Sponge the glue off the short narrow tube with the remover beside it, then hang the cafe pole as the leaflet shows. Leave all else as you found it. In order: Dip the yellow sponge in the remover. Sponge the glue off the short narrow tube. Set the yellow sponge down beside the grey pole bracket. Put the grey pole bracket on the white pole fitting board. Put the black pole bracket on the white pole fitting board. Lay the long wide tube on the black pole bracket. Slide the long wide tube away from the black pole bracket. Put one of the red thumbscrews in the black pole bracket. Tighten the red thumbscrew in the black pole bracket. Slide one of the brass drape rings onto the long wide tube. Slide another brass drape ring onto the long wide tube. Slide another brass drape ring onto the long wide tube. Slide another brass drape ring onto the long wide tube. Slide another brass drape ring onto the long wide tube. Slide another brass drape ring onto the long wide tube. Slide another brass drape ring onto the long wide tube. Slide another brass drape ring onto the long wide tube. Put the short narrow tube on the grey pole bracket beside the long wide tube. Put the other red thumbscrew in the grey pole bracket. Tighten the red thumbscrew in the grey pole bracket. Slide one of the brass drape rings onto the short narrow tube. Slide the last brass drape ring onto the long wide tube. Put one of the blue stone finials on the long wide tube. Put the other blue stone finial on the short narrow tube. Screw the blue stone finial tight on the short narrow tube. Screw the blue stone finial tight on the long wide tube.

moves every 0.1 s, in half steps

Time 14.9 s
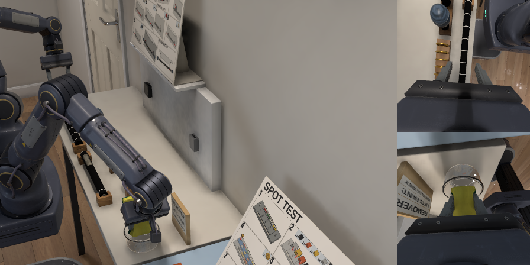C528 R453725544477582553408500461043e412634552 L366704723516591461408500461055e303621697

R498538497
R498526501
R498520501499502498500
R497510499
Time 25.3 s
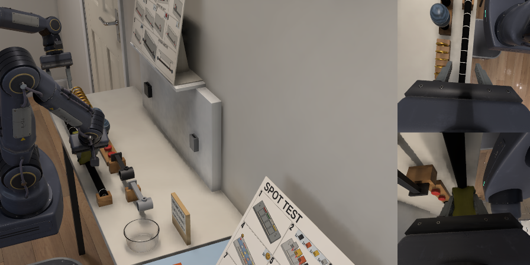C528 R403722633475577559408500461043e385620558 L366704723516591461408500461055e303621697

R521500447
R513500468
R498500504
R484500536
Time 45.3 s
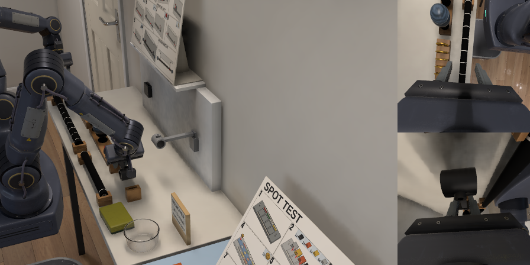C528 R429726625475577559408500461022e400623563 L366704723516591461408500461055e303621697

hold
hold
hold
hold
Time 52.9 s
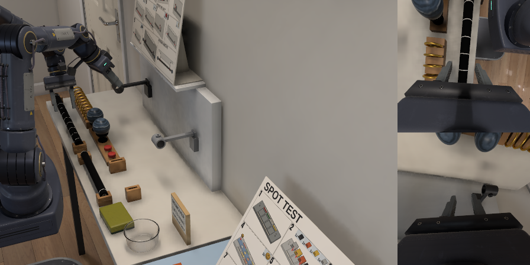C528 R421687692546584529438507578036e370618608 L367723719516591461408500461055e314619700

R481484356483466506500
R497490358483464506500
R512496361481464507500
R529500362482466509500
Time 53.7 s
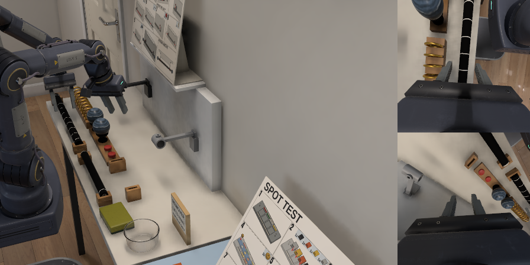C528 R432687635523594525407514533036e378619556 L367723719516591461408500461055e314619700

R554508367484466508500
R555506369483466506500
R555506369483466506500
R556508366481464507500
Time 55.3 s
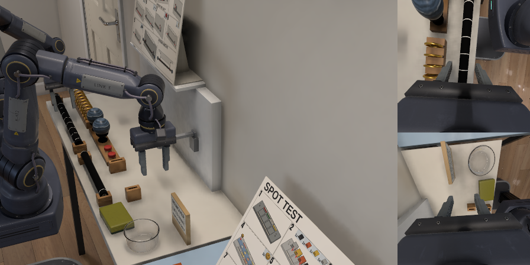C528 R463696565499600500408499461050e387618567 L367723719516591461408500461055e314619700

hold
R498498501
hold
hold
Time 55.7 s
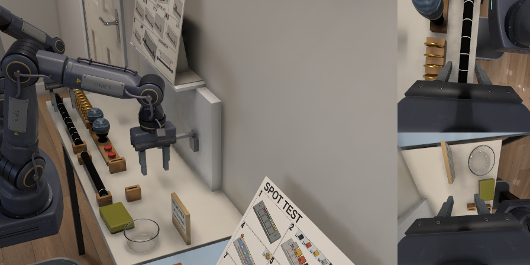C528 R463695565499600500408499461050e387618567 L367723719516591461408500461055e314619700

L497498499
hold
hold
hold
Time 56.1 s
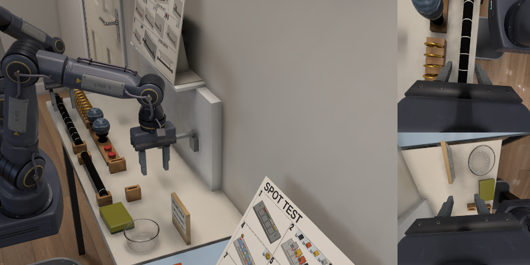C528 R463695565499600500408499461050e387618567 L367722719516591461408500461055e314619700

L500510496
L501524490
L504538483
L506544480
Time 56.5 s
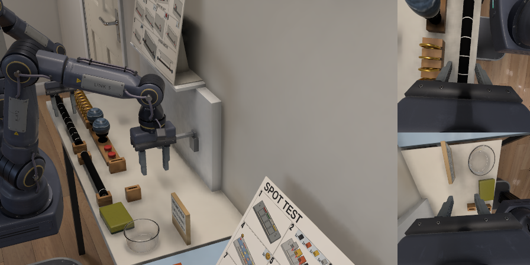C528 R463695565499600500408499461050e387618567 L368728716516591461408500461055e318619701

L506540482
L502530487502500499460
L500516493502500499460
L499504498500500500460
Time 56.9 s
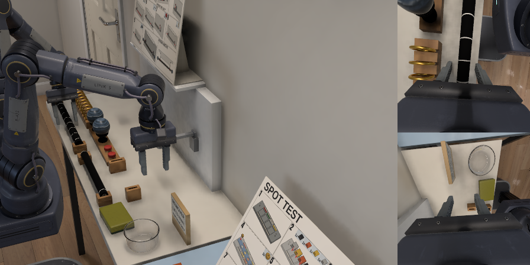C528 R463695565499600500408499461050e387618567 L369734714516591462408500461055e324619703

hold
L497498499499500498460
L499498498499500498466
L497498499500500500500
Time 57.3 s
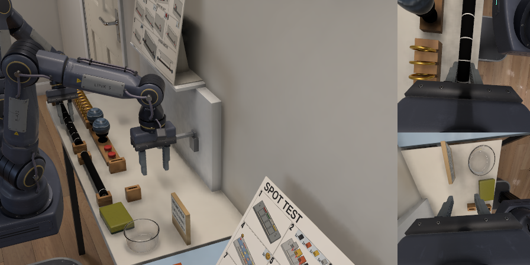C528 R463695565499600500408499461050e387618567 L369734714516591461408500461026e324619703

hold
L497496499
L497482499
L498462501
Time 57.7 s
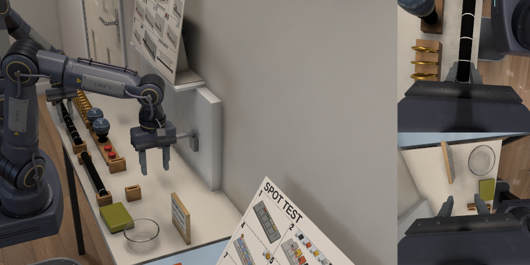C528 R463695565499600500408499461050e387618567 L369732714516591461408500461026e323619703

L500434507
L504414521
L509420556
L517442591
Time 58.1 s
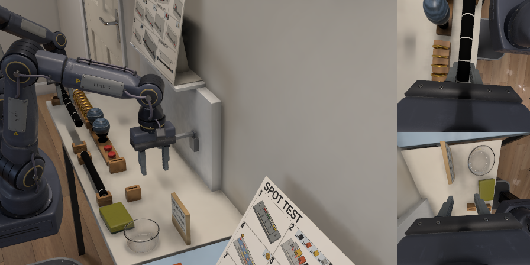C528 R463695565499600500408499461050e387618567 L370716722517591461408500461026e312620700

R500500500 L525458619
L527468630
L525472635
L525472635
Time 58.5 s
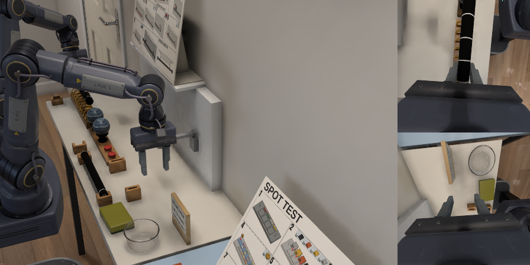C528 R463696565499600500408499461050e387618567 L376709750516590460408500462026e334621707

L533474628
L544476616
L562484584
L572490554
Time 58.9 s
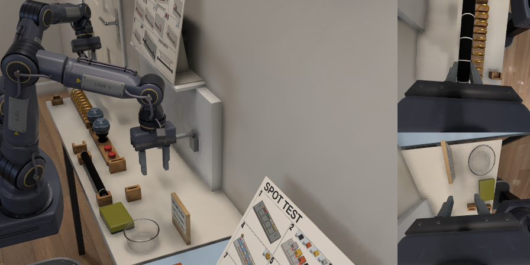C528 R463695565499600500408499461050e387618567 L387705772516590460408499462026e353633721

L564494526
L547496511
L525496503
hold
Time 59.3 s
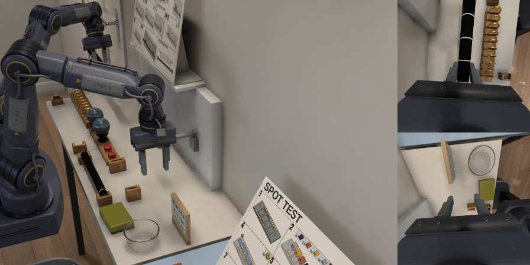C528 R463696565499600500408499461050e387618567 L395704775516590461408500461026e359638725

hold
hold
L499498498
L500500496
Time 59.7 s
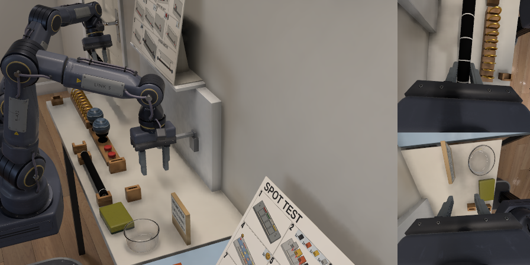C528 R463696565499600500408499461050e387618567 L395704775516590461408500461026e359638725

L500502493
L502500492
L502498492
L501496490
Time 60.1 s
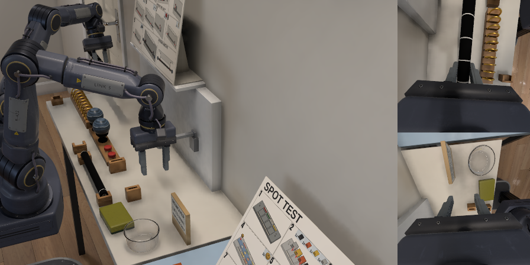C528 R463696565499600500408499461050e387618567 L396705773516590461408500461026e359637724

L501496490
L501498490
L504498488
L500498500
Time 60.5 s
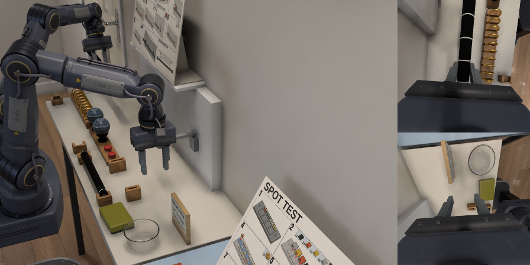C528 R463695565499600500408499461050e387618567 L396705772517591461408500461026e358636723

hold
hold
hold
hold
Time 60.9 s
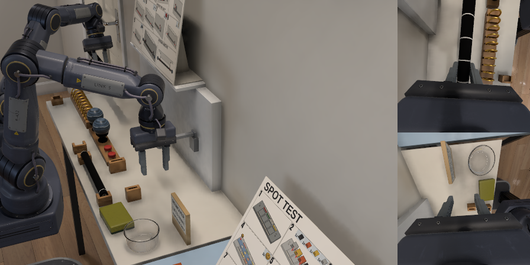C528 R463695565499600500408499461050e387618567 L396705773516590461408500461026e359637724

hold
L497498499503500501500
L497498502
hold
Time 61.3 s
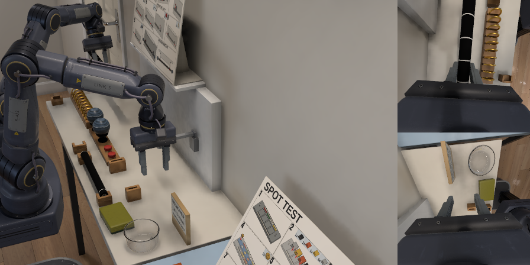C528 R463696565499600500408499461050e387618567 L396705773516591461408500461026e358637724

L498496497
L500496493
L501496490
L503498489
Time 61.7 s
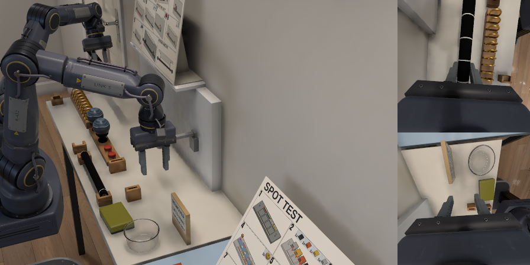C528 R463695565499600500408499461050e387618567 L396705772516591462408500461026e358636723

L499498498
hold
hold
L499498498
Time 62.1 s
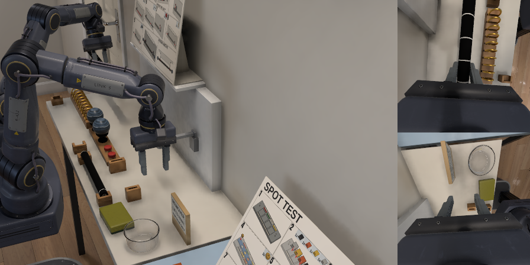C528 R463695565499600500408499461050e387618567 L396705772516591461408500461026e358636723

hold
hold
hold
L497496499
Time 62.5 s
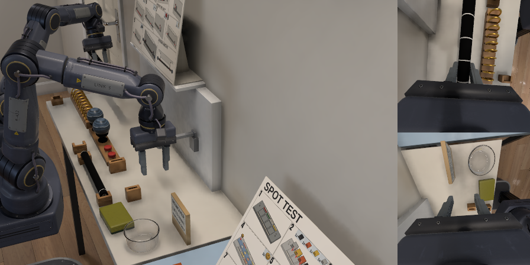C528 R463695565499600500408499461050e387618567 L396705772516591461408500461026e358636723

L498494497
hold
L500496493
L500498493
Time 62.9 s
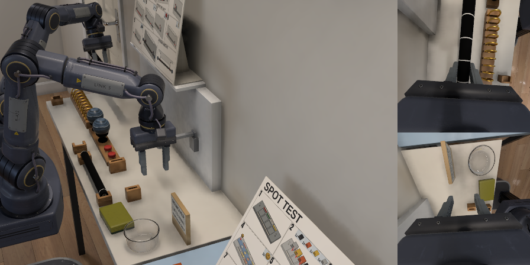C528 R463696565499600500408499461050e387618567 L396704772516591462408500461026e358636723

L500498493
L500498493
hold
hold
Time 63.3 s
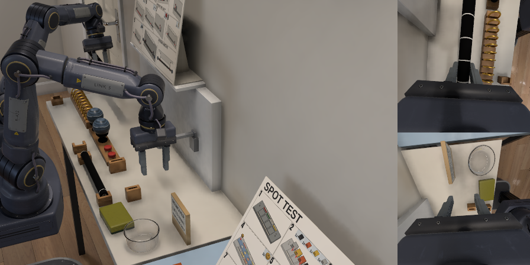C528 R463696565499600500408499461050e387618567 L397705771516591461408500461026e358635722

L499498498
hold
hold
L505496485
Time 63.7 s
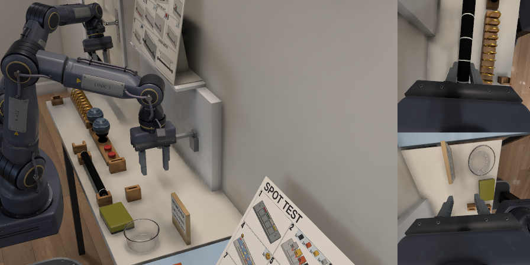C528 R463696565499600500408499461050e387618567 L397705770516591461408500461026e358635722

L510498468
L518498449
L524498436
L528498431
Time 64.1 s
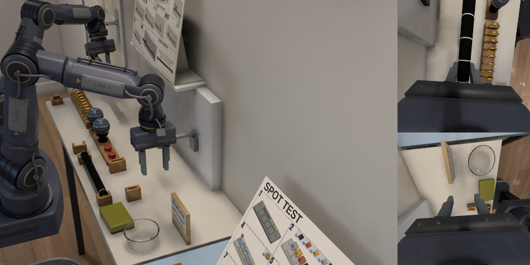C528 R463696565499600500408499461050e387618567 L401705759516591462408500461026e356630716

L527498429500502500500
L528498428
L527498429
L526498432
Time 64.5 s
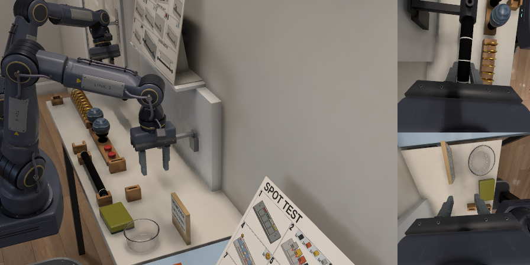C528 R463696565499600500408499461050e387618567 L408705744516591461408500461026e353626709

L526500432
L524500436499502498500
L522500437497500499500
L518500449
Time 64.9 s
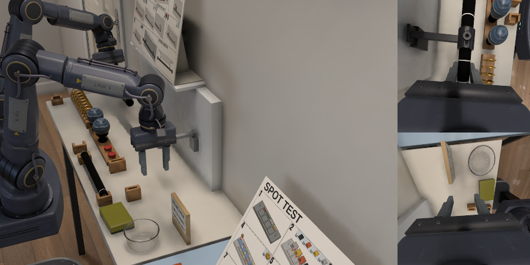C528 R463696565499600500408499461050e387618567 L413705731517590460408500461026e350623705

L512500459498502501516
L505500478
hold
hold
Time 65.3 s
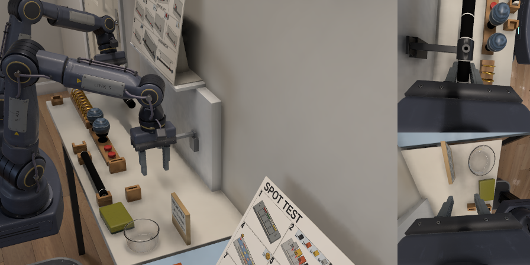C528 R463696565499600500408499461050e387618567 L415705727517590459408500462035e350622704

hold
hold
hold
hold
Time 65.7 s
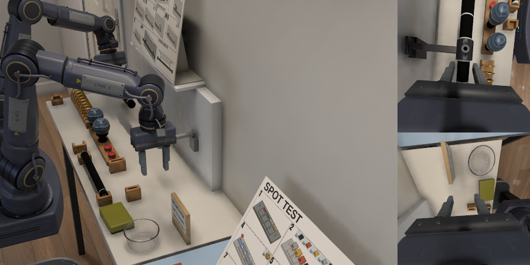C528 R463696565499600500408499461050e387618567 L415705727516590459408500462042e350622704

hold
L492500517
L483500537499500498500
L471502570
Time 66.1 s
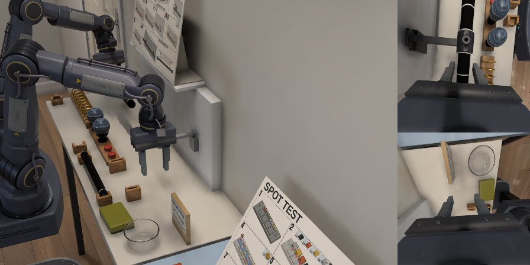C528 R463696565499600500408499461050e387618567 L413705730517590459408500462042e350623705

L460502598
L453504617
L449504622
L451502618499500498500e532546558
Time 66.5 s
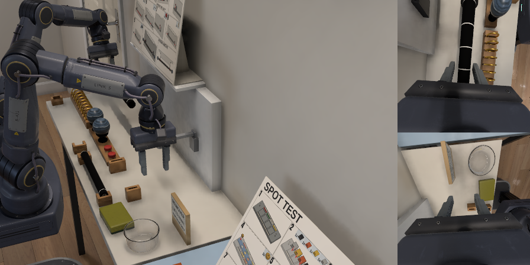C528 R463696565499600500408499461050e387618567 L403706757517589459408500462042e355629715

L454502608
L465502581
L477502550500498500460
L489500521500500500460
